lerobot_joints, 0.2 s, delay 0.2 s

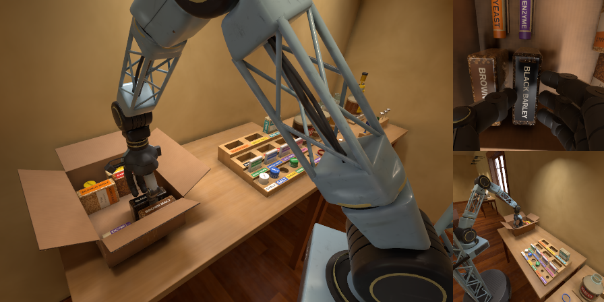R joints -6 35 -21 106 17 43 1, 686 -109 114, -2 0 -100, 90 -43 -2, 29, tips 0 -28 176, 30 24 178, 0 25 178, -30 25 178. Torso joints 504. Base. Camera 231 338 667, 32 -78 -54, -91 -40 5
{"j1.pos": -6.0, "j2.pos": 35.2, "j3.pos": -20.6, "j4.pos": 106.5, "j5.pos": 17.4, "j6.pos": 42.5, "j7.pos": 1.1, "grip.pos": 19, "thumb_x.pos": 0.0, "thumb_y.pos": -28.1, "thumb_z.pos": 175.5, "index_x.pos": 30.3, "index_y.pos": 24.4, "index_z.pos": 178.3, "middle_x.pos": 0.0, "middle_y.pos": 24.5, "middle_z.pos": 177.8, "ring_x.pos": -30.3, "ring_y.pos": 24.7, "ring_z.pos": 177.8, "t1.pos": 503.6, "forward.pos": 0.0, "left.pos": 0.0, "turn_left.pos": 0.0}

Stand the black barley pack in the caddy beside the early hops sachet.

{"j1.pos": -6.1, "j2.pos": 37.9, "j3.pos": -20.2, "j4.pos": 101.9, "j5.pos": 17.6, "j6.pos": 44.0, "j7.pos": 2.4, "grip.pos": 8, "thumb_x.pos": 0.0, "thumb_y.pos": -21.6, "thumb_z.pos": 174.0, "index_x.pos": 30.3, "index_y.pos": 20.8, "index_z.pos": 176.9, "middle_x.pos": 0.0, "middle_y.pos": 21.5, "middle_z.pos": 176.8, "ring_x.pos": -30.3, "ring_y.pos": 21.6, "ring_z.pos": 176.8, "t1.pos": 503.0, "forward.pos": 0.1, "left.pos": 0.0, "turn_left.pos": 0.0}
